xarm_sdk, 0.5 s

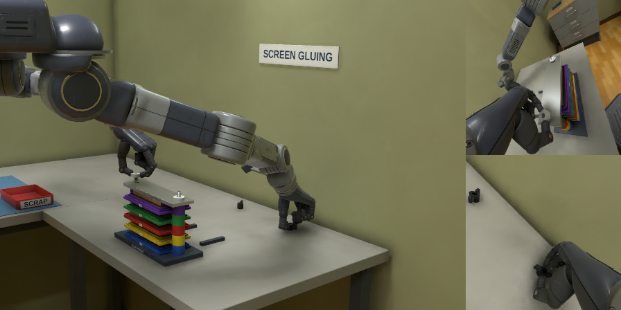R 713 -100 3, 0 0 -100, 98 20 0, 12, tips 18 27 107, 18 66 108, 6 43 74, -10 40 66, -22 39 60. L 367 95 149, -1 -1 -100, -50 87 0, 9, tips 18 -29 107, 18 -63 108, 6 -45 63, -10 -43 56, -22 -42 51. Base. Camera -307 -1133 500, 61 77 -20, 79 -62 2
right.set_servo_cartesian([712.9, -100.0, 2.7, -179.8, -0.1, 101.7])
right.set_gripper_position(110)
right.move_thumb(17.6, 27.4, 106.7)
right.move_index(17.6, 66.3, 108.0)
right.move_middle(6.2, 43.4, 74.5)
right.move_ring(-9.7, 40.2, 66.4)
right.move_little(-21.5, 39.0, 60.0)
left.set_servo_cartesian([367.0, 94.9, 149.0, -179.9, -0.4, -150.1])
left.set_gripper_position(83)
left.move_thumb(18.2, -29.5, 106.6)
left.move_index(17.7, -62.9, 107.7)
left.move_middle(6.4, -44.8, 63.0)
left.move_ring(-10.2, -42.9, 56.0)
left.move_little(-22.0, -41.8, 50.9)
base.move(0.0, 0.0, 0.0)

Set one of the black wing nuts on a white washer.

right.set_servo_cartesian([712.5, -100.4, -1.2, -179.9, -0.1, 101.6])
right.set_gripper_position(54)
right.move_thumb(17.6, 31.5, 105.3)
right.move_index(18.0, 58.9, 106.3)
right.move_middle(6.2, 43.3, 73.4)
right.move_ring(-10.5, 40.1, 65.7)
right.move_little(-21.4, 39.0, 59.0)
left.set_servo_cartesian([366.8, 95.5, 136.4, -180.0, 0.0, -149.6])
left.set_gripper_position(152)
left.move_thumb(17.8, -23.0, 107.1)
left.move_index(17.0, -69.8, 107.7)
left.move_middle(6.4, -44.3, 63.7)
left.move_ring(-10.3, -42.5, 57.0)
left.move_little(-21.3, -41.0, 51.6)
base.move(-0.1, 0.1, 0.0)
